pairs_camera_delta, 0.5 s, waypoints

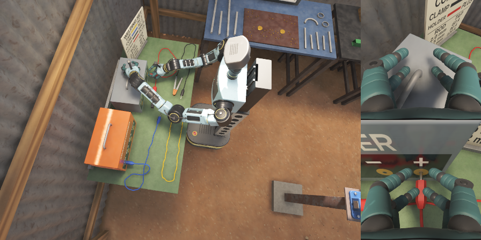R -212 -343 1489, -80 11 59, 10 -95 31, 26, tips 19 -21 131, 19 21 131, -19 11 127, -19 -10 127. L -338 -359 1357, -37 -58 72, 91 -37 17, 40, tips 19 28 131, 19 -28 131, -19 -28 131, -19 28 131. Base. Camera 2204, 5 -31 -95

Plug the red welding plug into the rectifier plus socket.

R: position x=-5 y=+0 z=+5 rotation rx=+0.0 ry=-0.3 rz=+0.2 thumb thumb_x=+0 thumb_y=+0 thumb_z=+0 index index_x=+0 index_y=+0 index_z=+0 middle middle_x=+0 middle_y=+12 middle_z=-3 ring ring_x=+0 ring_y=-13 ring_z=-2 | L: position x=-2 y=+0 z=+1 rotation rx=+0.0 ry=+0.1 rz=+0.0 grip=+1 thumb thumb_x=+0 thumb_y=+0 thumb_z=+0 index index_x=+0 index_y=+0 index_z=+0 middle middle_x=+0 middle_y=-1 middle_z=+0 ring ring_x=+0 ring_y=+0 ring_z=+0
